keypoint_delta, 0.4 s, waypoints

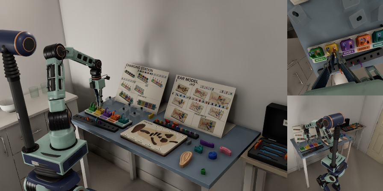R -344 838 1830, 0 100 0, 74 0 -67, 8. Base. Camera 935, -2 40 92, 100 5 0

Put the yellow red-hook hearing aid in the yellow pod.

R501504500505500496493500506 B500500500
